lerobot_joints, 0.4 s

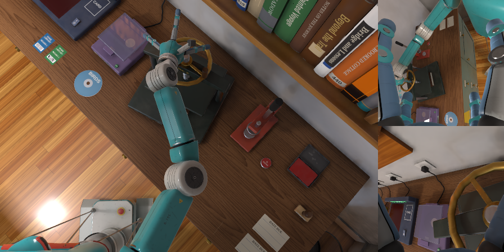R joints 57 42 -34 60 24 -49 -139, 755 -414 332, 85 -20 -49, -48 8 -87, 126, tips 0 -104 100, 104 0 100, 0 106 98, -104 0 100. L joints 95 38 -19 85 -51 94 -101, 325 47 716, -31 -78 -55, -95 30 10, 126, tips 0 73 123, 73 0 123, 0 -73 123, -73 0 123. Torso joints 631. Camera 240 -439 1285, 22 -1 -97, -2 -100 0
{"right_j1.pos": 57.2, "right_j2.pos": 42.3, "right_j3.pos": -34.2, "right_j4.pos": 60.4, "right_j5.pos": 23.5, "right_j6.pos": -49.1, "right_j7.pos": -139.5, "right_grip.pos": 100, "right_thumb_x.pos": 0.0, "right_thumb_y.pos": -104.1, "right_thumb_z.pos": 100.0, "right_index_x.pos": 104.0, "right_index_y.pos": 0.0, "right_index_z.pos": 100.3, "right_middle_x.pos": 0.0, "right_middle_y.pos": 105.5, "right_middle_z.pos": 98.2, "right_ring_x.pos": -104.0, "right_ring_y.pos": 0.0, "right_ring_z.pos": 100.3, "left_j1.pos": 94.7, "left_j2.pos": 38.1, "left_j3.pos": -18.7, "left_j4.pos": 85.3, "left_j5.pos": -50.9, "left_j6.pos": 93.9, "left_j7.pos": -100.7, "left_grip.pos": 100, "left_thumb_x.pos": 0.0, "left_thumb_y.pos": 72.7, "left_thumb_z.pos": 123.1, "left_index_x.pos": 72.8, "left_index_y.pos": 0.0, "left_index_z.pos": 123.1, "left_middle_x.pos": 0.0, "left_middle_y.pos": -72.8, "left_middle_z.pos": 123.1, "left_ring_x.pos": -72.8, "left_ring_y.pos": 0.0, "left_ring_z.pos": 123.1, "t1.pos": 630.9}

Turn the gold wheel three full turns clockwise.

{"right_j1.pos": 62.4, "right_j2.pos": 36.0, "right_j3.pos": -34.7, "right_j4.pos": 41.9, "right_j5.pos": 14.3, "right_j6.pos": -31.1, "right_j7.pos": -135.4, "right_grip.pos": 100, "right_thumb_x.pos": 0.0, "right_thumb_y.pos": -105.0, "right_thumb_z.pos": 98.5, "right_index_x.pos": 105.3, "right_index_y.pos": 0.0, "right_index_z.pos": 98.8, "right_middle_x.pos": 0.0, "right_middle_y.pos": 114.5, "right_middle_z.pos": 82.6, "right_ring_x.pos": -105.3, "right_ring_y.pos": 0.0, "right_ring_z.pos": 98.9, "left_j1.pos": 94.8, "left_j2.pos": 38.0, "left_j3.pos": -18.8, "left_j4.pos": 85.2, "left_j5.pos": -51.0, "left_j6.pos": 94.0, "left_j7.pos": -100.8, "left_grip.pos": 100, "left_thumb_x.pos": 0.0, "left_thumb_y.pos": 72.7, "left_thumb_z.pos": 123.1, "left_index_x.pos": 72.8, "left_index_y.pos": 0.0, "left_index_z.pos": 123.1, "left_middle_x.pos": 0.0, "left_middle_y.pos": -72.8, "left_middle_z.pos": 123.1, "left_ring_x.pos": -72.8, "left_ring_y.pos": 0.0, "left_ring_z.pos": 123.1, "t1.pos": 630.9}
